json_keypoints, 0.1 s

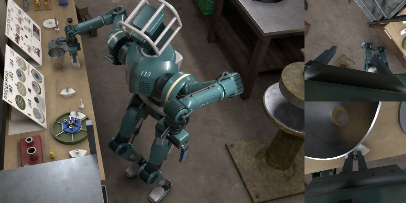R 99 -596 42, 0 0 -100, -52 -85 0, 15. L 354 434 414, 0 0 -100, 0 -100 0, 110. Base. Camera 929 871 1426, -50 -47 -73, -72 69 4
{"right": {"points": [98.8, -596.3, 162.0, 107.9, -581.5, 42.0, 89.6, -611.4, 42.1]}, "left": {"points": [353.6, 434.2, 534.2, 353.7, 369.2, 414.2, 353.7, 499.2, 414.2]}, "base": [0.0, 0.0, 0.000]}

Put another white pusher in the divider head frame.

{"right": {"points": [99.9, -596.0, 192.0, 104.1, -587.9, 72.0, 93.6, -605.0, 72.1]}, "left": {"points": [353.6, 434.5, 534.0, 353.7, 369.5, 414.0, 353.7, 499.5, 414.0]}}
